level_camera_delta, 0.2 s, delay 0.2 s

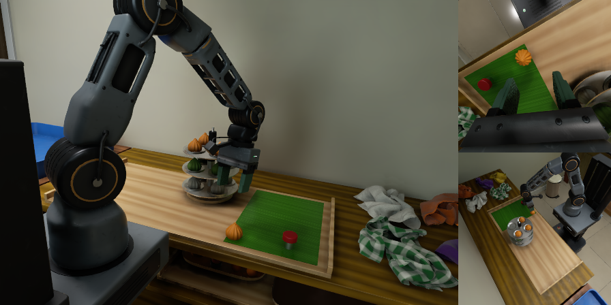R 32 319 739, -12 98 -16, -81 0 58, 57. Base. Camera 466, 2 30 95, 100 -7 0

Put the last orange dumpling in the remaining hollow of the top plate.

R505560457494512504500 B500500500
